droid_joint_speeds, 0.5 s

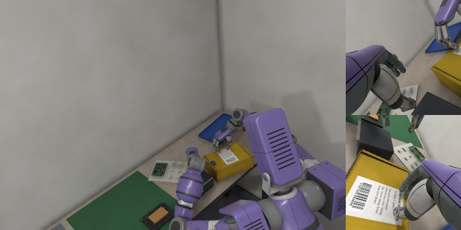R joints 117 16 -68 35 101 -78 -58, 684 -90 107, 0 0 -100, 28 96 0, 34, tips 15 22 124, 21 71 126, 4 71 126, -13 72 122. L joints 81 32 -34 110 30 -73 29, 635 112 152, 39 -11 -91, -88 25 -41, 60, tips 15 -9 125, 21 -84 126, 3 -84 125, -13 -84 122. Torso joints 346. Base. Camera -547 608 1291, 79 -28 -55, -41 -90 -13

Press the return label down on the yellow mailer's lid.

[-0.01, 0.00, 0.00, 0.00, 0.00, 0.00, -0.02, 0.65, 0.000, 0.000, 0.000, 0.000, 0.000, 0.000, 0.000, 0.000, 0.000, 0.000, 0.000, 0.000, 0.00, 0.00, 0.00, 0.00, 0.00, 0.00, 0.00, 0.38, 0.000, 0.000, 0.000, 0.000, 0.000, 0.000, 0.000, 0.000, 0.000, 0.000, 0.000, 0.000, 0.000, 0.000, 0.000, 0.000]
